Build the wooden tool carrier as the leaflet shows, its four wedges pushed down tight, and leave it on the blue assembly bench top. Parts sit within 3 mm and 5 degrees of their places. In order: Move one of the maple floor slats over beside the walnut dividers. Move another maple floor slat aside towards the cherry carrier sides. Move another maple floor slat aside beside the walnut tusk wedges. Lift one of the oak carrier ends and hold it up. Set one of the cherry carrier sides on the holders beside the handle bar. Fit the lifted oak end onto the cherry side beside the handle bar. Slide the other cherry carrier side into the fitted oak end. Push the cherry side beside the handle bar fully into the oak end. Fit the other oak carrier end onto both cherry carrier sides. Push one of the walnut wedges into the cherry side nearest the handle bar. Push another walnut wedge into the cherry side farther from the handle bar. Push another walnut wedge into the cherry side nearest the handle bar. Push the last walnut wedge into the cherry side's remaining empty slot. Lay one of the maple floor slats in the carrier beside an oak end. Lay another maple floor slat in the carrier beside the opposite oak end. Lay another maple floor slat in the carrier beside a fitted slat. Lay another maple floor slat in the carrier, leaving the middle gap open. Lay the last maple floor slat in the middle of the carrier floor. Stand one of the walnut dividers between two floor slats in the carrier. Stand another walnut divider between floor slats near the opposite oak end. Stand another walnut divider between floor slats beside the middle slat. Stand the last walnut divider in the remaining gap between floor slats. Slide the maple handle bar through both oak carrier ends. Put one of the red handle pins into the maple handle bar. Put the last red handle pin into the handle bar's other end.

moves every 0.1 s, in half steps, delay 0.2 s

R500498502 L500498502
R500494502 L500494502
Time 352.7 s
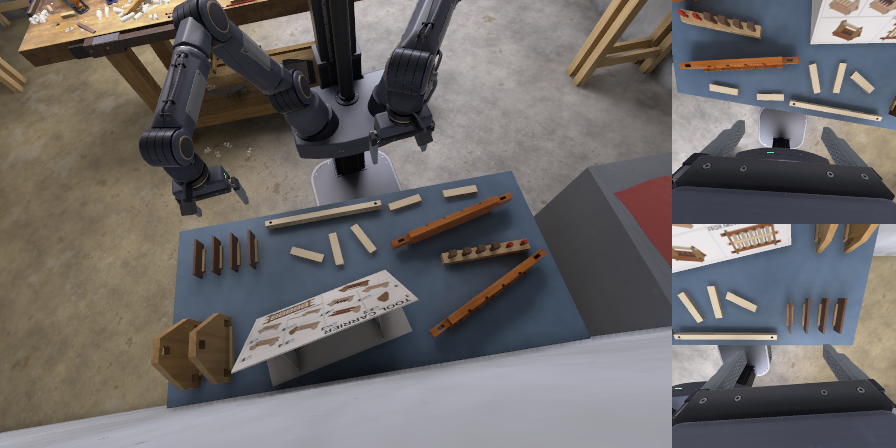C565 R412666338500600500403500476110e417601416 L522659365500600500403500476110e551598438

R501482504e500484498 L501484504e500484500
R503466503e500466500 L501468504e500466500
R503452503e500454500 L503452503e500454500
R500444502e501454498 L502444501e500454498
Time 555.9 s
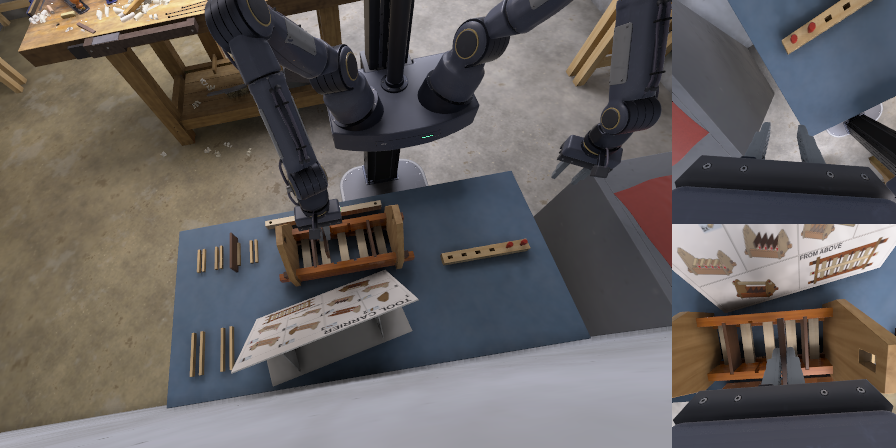C565 R474704329503599483401500484007e450586384 L634694363500600500410500545038e626582420

R502530501
hold
hold
hold
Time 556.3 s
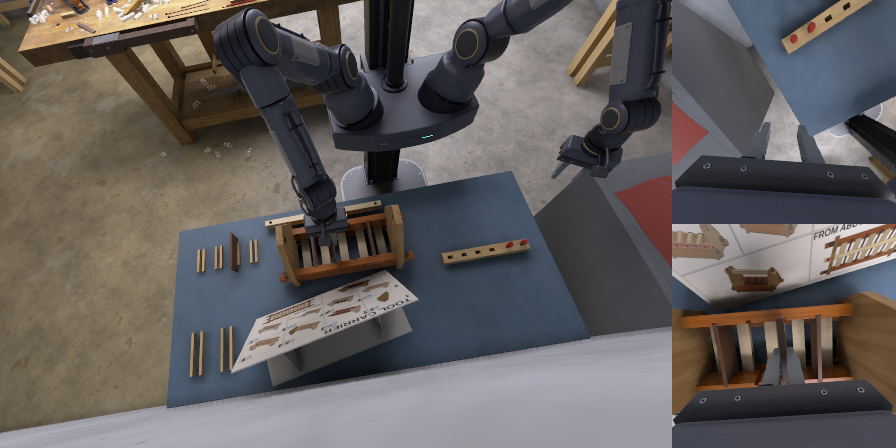C565 R476712329503599483401500484007e452590379 L634694363500600500410500545038e626582420

hold
hold
R496500501
hold
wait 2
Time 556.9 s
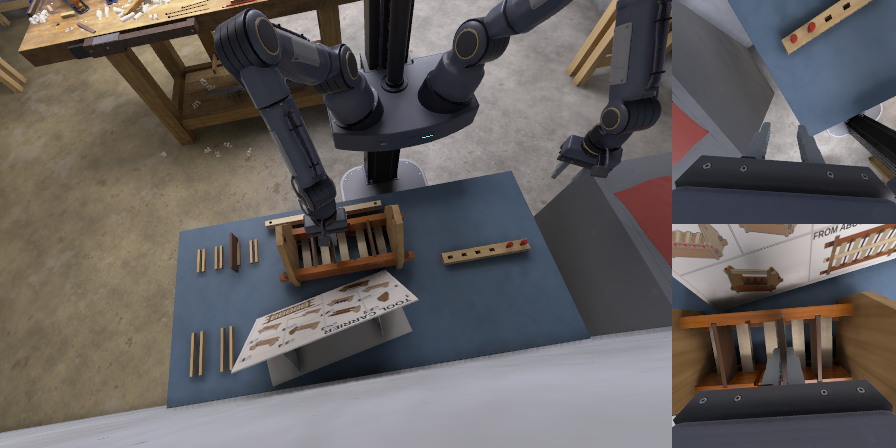C565 R475712329503599483401500484007e452590379 L634694363500600500410500545038e626582420

R500506502500502500500
R500518502
R500534502
R500544502499500502500
R500550502
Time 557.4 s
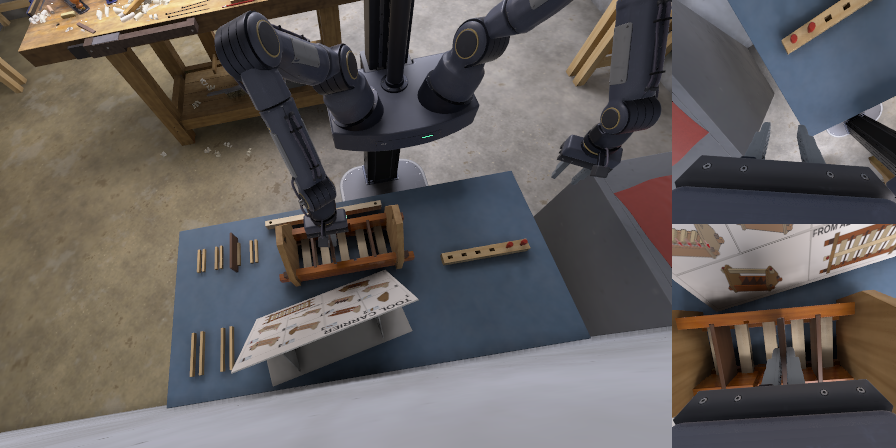C565 R475715329503599483401500485007e452592376 L634694363500600500410500545038e626582420

R500550502
R499540502
R499524502
R499510502
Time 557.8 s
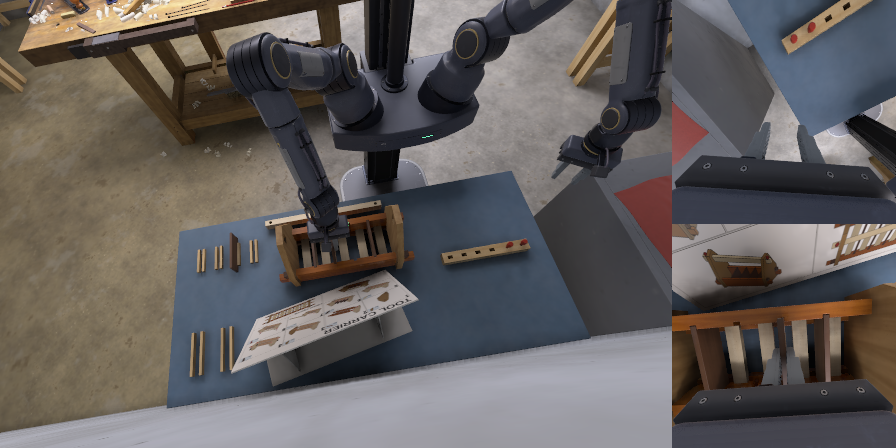C565 R475724329502599483401499485007e456596370 L635694363500600500410500545038e626582420

hold
R500500502
hold
R500500502500500498531
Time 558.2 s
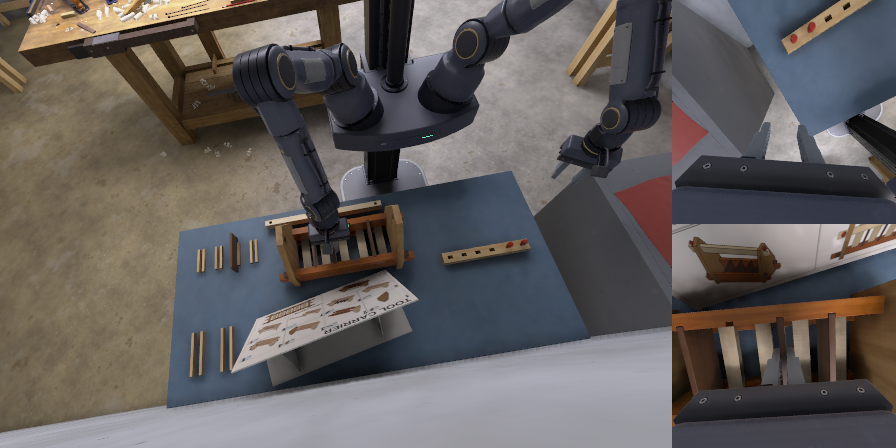C565 R475727329502599483401499485007e458598368 L634694363500600500410500545038e626582420

hold
hold
hold
hold
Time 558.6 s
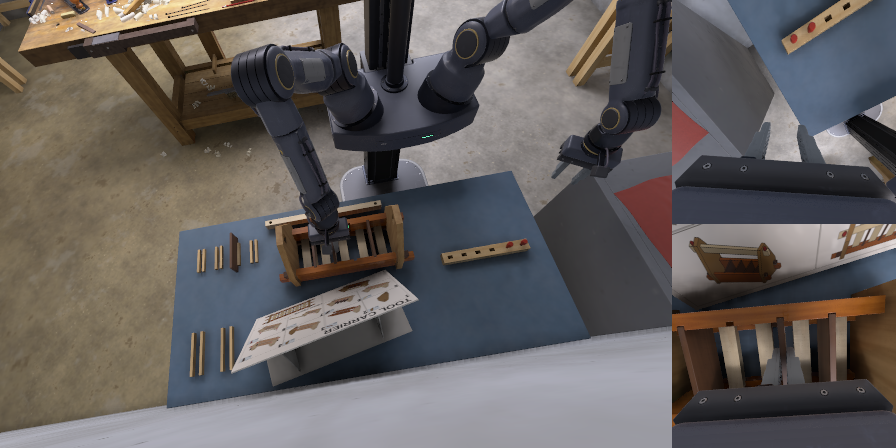C565 R475727329502599483401500485007e457599368 L634694363500600500410500545038e626582420

hold
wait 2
R499496502
R499480504
R498458509
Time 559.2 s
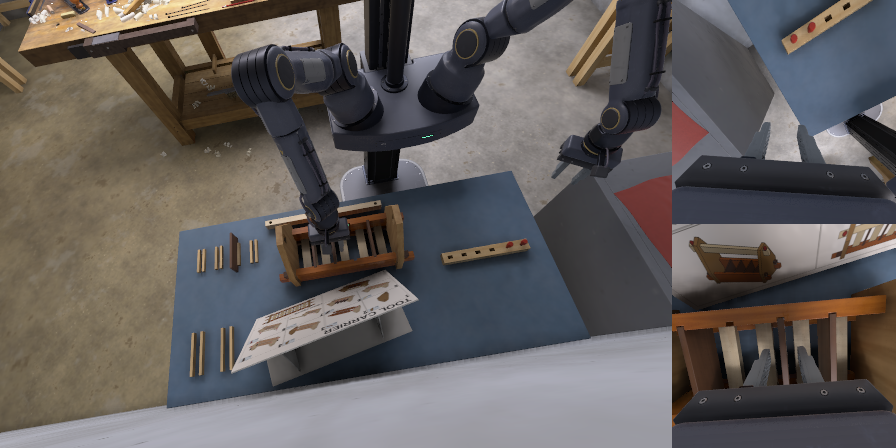C565 R475728329502598483401500485038e457599368 L634694363500600500410500545038e626582420

R495434520
R485418532
R470416553
R451420570
